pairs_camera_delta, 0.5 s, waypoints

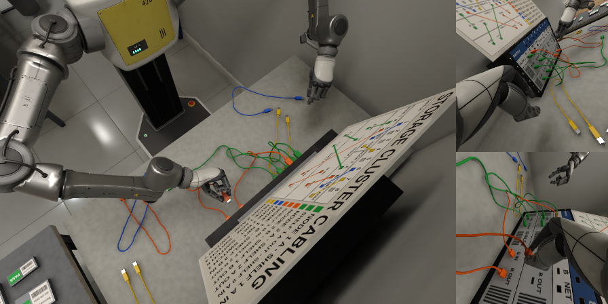R -12 144 793, 49 75 44, 78 -60 16, 4, tips 16 37 135, 17 65 136, 7 48 68, -11 47 60. L 305 -205 889, -7 59 81, 11 -80 59, 11, tips 15 -31 134, 16 -70 135, 7 -47 80, -11 -43 71. Base. Camera 941, -1 -38 -93

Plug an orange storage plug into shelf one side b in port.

R: position x=+36 y=-5 z=-7 rotation rx=+0.2 ry=-0.1 rz=-0.4 grip=-4 thumb thumb_x=+2 thumb_y=+19 thumb_z=-6 index index_x=+3 index_y=-19 index_z=-7 middle middle_x=+0 middle_y=+0 middle_z=+0 ring ring_x=+0 ring_y=+0 ring_z=+0 | L: position x=-1 y=+1 z=-1 grip=+1 thumb thumb_x=+0 thumb_y=+0 thumb_z=+0 index index_x=+0 index_y=+0 index_z=+1 middle middle_x=+0 middle_y=+0 middle_z=-1 ring ring_x=+0 ring_y=+0 ring_z=-1 | base forward=+0 left=+0 turn_left=+0.0
